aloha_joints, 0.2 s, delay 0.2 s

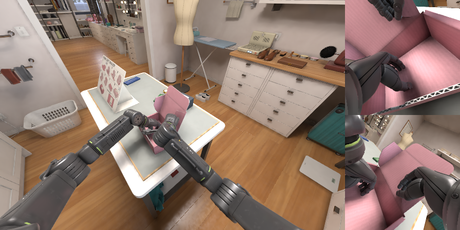R joints 32 -1 -46 94 -30 -80 59, 588 16 922, 44 -3 -90, 87 -22 44, 4, tips 13 31 104, 18 47 105, 4 48 106, -10 48 102, -22 49 92. L joints 49 26 -53 72 61 -57 -17, 609 106 825, -1 1 -100, -68 74 1, 42, tips 13 -12 105, 18 -66 105, 3 -68 105, -11 -67 102, -23 -68 92. Torso joints 726. Base. Head 0 43. Camera 135 2 1403, 74 0 -68, 0 -100 0
[0.853, 0.453, -0.919, 1.259, 1.060, -0.997, -0.300, 0.52, 0.013, -0.012, 0.105, 0.018, -0.066, 0.105, 0.003, -0.068, 0.105, -0.011, -0.067, 0.102, -0.023, -0.068, 0.092, 0.551, -0.020, -0.809, 1.638, -0.519, -1.396, 1.036, 0.05, 0.013, 0.031, 0.104, 0.018, 0.047, 0.105, 0.004, 0.048, 0.106, -0.010, 0.048, 0.102, -0.022, 0.049, 0.092, 0.726, 0.000, 0.000, 0.000, 0.000, 0.743]

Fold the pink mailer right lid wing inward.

[0.853, 0.447, -0.925, 1.241, 1.059, -1.000, -0.304, 0.50, 0.013, -0.013, 0.105, 0.018, -0.066, 0.106, 0.004, -0.063, 0.107, -0.011, -0.067, 0.102, -0.023, -0.068, 0.092, 0.564, -0.017, -0.811, 1.622, -0.516, -1.404, 1.053, 0.05, 0.013, 0.030, 0.104, 0.018, 0.048, 0.106, 0.004, 0.048, 0.105, -0.011, 0.050, 0.103, -0.024, 0.052, 0.092, 0.726, 0.000, 0.000, 0.000, 0.000, 0.743]
